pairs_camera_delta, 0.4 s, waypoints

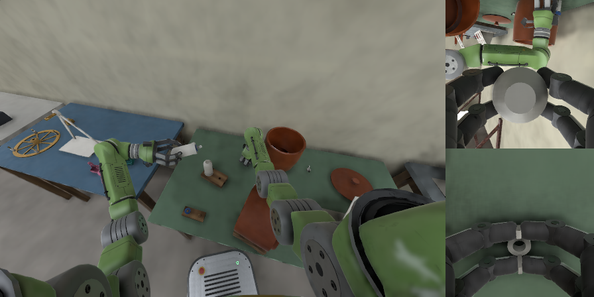R 160 90 961, 0 64 77, -76 50 -41, 0, tips 18 -8 130, 18 7 130, -18 7 130, -18 -8 130. L -191 16 644, 95 3 32, -21 -69 69, 29, tips 18 23 145, 18 -23 145, -18 -24 146, -18 23 145. Base. Head -10 50. Camera 800, 0 -64 -77

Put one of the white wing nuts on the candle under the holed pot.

R: position x=-2 y=-13 z=-18 thumb thumb_x=+0 thumb_y=+17 thumb_z=-14 index index_x=+0 index_y=-28 index_z=-25 middle middle_x=+0 middle_y=-29 middle_z=-25 ring ring_x=+0 ring_y=+29 ring_z=-26 | L: position x=+0 y=+4 z=+3 rotation rx=-0.6 ry=-0.4 rz=+0.3 grip=-15 thumb thumb_x=-2 thumb_y=-31 thumb_z=-14 index index_x=+4 index_y=+43 index_z=-23 middle middle_x=+4 middle_y=+48 middle_z=-33 ring ring_x=+4 ring_y=-46 ring_z=-30 | base forward=+0 left=+0 turn_left=+0.0 | head pan=+0.3 tilt=-0.1
